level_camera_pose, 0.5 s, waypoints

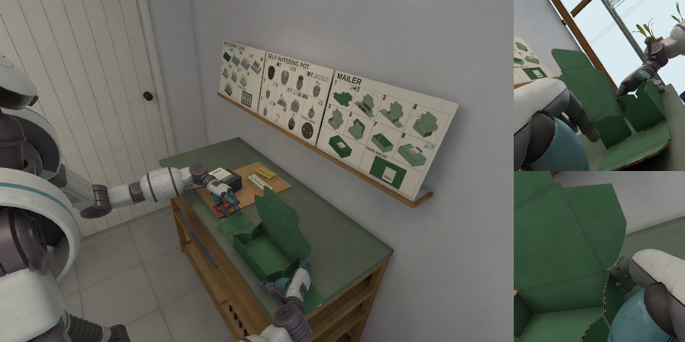R 76 837 631, -44 53 72, 82 -9 56, 119, tips 21 -17 148, 29 141 144, 6 136 153. L -111 819 922, 49 77 -42, -58 64 50, 39, tips 22 -17 153, 21 -99 155, 9 -54 93. Base. Camera 866, 0 55 84, 100 1 0
R519709408456553572582491556119t500500500i500500500m500500500 L472705480549577458442564550039t500500500i500500500m500500500 B500500500

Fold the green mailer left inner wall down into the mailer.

R519709408456553572582492556119t498519504i500498501m500482503 L477703476549577459442564550039
